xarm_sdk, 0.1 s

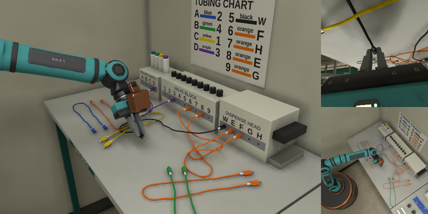R 714 -357 897, -3 -61 -79, 100 -4 -1, 13. Camera 196 -1045 1384, 61 68 -42, 73 -68 -3
arm.set_servo_cartesian([714.2, -356.6, 897.2, -179.0, 37.5, 88.3])
arm.set_gripper_position(103)

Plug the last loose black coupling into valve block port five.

arm.set_servo_cartesian([762.5, -359.1, 914.7, -179.9, 37.5, 108.3])
arm.set_gripper_position(3)
